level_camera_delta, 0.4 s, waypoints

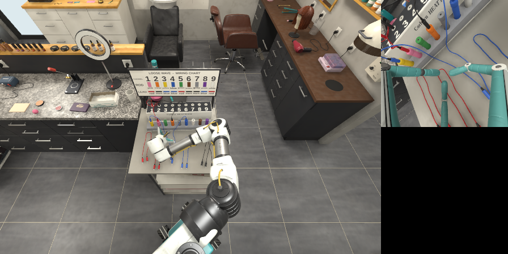R -190 1065 576, 3 81 59, 31 55 -78, 24, tips 0 -18 168, 16 10 167, -16 9 167. Base. Head -42 57. Camera 2045, 0 85 53, 100 0 0

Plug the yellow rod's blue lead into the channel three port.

R543566454471485494501t500499500i500500500m500500500 B500500500 E500500
